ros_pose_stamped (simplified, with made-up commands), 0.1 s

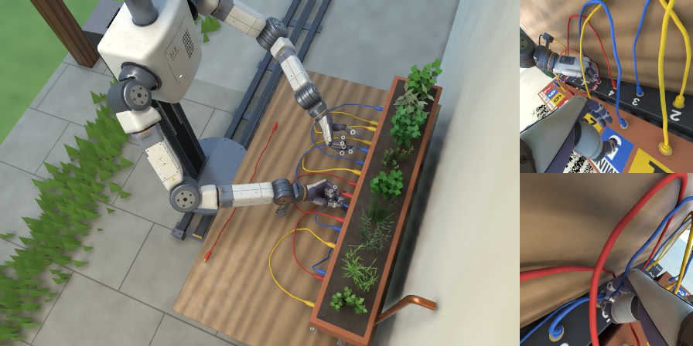R 710 -206 45, 97 -16 -16, 5 84 -54, 0, tips 15 47 122, 24 49 124, 5 47 123, -10 42 60, -22 40 54. L 704 -18 171, 99 4 -16, 6 83 55, 27, tips 15 -26 124, 24 -68 125, 6 -68 125, -10 -40 66, -21 -39 59. Base. Camera 746 -736 1422, -23 37 -90, 94 32 -10
right_pose: {position: {x: 0.7097, y: -0.2059, z: 0.0446}, orientation: {x: -0.160, y: 0.744, z: -0.235, w: 0.604}}
right_gripper: {position: 0.0000}
right_thumb: {thumb_x: 0.0152, thumb_y: 0.0474, thumb_z: 0.1217}
right_index: {index_x: 0.0241, index_y: 0.0489, index_z: 0.1243}
right_middle: {middle_x: 0.0052, middle_y: 0.0467, middle_z: 0.1235}
right_ring: {ring_x: -0.0097, ring_y: 0.0419, ring_z: 0.0598}
right_little: {little_x: -0.0217, little_y: 0.0402, little_z: 0.0542}
left_pose: {position: {x: 0.7037, y: -0.0183, z: 0.1711}, orientation: {x: 0.207, y: 0.733, z: 0.201, w: 0.616}}
left_gripper: {position: 0.0266}
left_thumb: {thumb_x: 0.0147, thumb_y: -0.0260, thumb_z: 0.1241}
left_index: {index_x: 0.0238, index_y: -0.0676, index_z: 0.1252}
left_middle: {middle_x: 0.0060, middle_y: -0.0676, middle_z: 0.1250}
left_ring: {ring_x: -0.0095, ring_y: -0.0404, ring_z: 0.0657}
left_little: {little_x: -0.0209, little_y: -0.0386, little_z: 0.0591}
base: {forward: 0.0000, left: 0.0000, turn_left: 0.000}

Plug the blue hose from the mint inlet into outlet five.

right_pose: {position: {x: 0.7221, y: -0.2052, z: 0.0437}, orientation: {x: -0.158, y: 0.743, z: -0.237, w: 0.605}}
right_thumb: {thumb_x: 0.0172, thumb_y: 0.0594, thumb_z: 0.1167}
right_index: {index_x: 0.0210, index_y: 0.0433, index_z: 0.1213}
right_middle: {middle_x: 0.0052, middle_y: 0.0419, middle_z: 0.1204}
right_ring: {ring_x: -0.0097, ring_y: 0.0419, ring_z: 0.0588}
right_little: {little_x: -0.0217, little_y: 0.0412, little_z: 0.0532}
left_pose: {position: {x: 0.7070, y: -0.0179, z: 0.1685}, orientation: {x: 0.207, y: 0.734, z: 0.201, w: 0.615}}
left_gripper: {position: 0.0267}
left_thumb: {thumb_x: 0.0145, thumb_y: -0.0256, thumb_z: 0.1239}
left_index: {index_x: 0.0238, index_y: -0.0677, index_z: 0.1251}
left_middle: {middle_x: 0.0061, middle_y: -0.0677, middle_z: 0.1248}
left_ring: {ring_x: -0.0096, ring_y: -0.0405, ring_z: 0.0656}
left_little: {little_x: -0.0207, little_y: -0.0387, little_z: 0.0586}
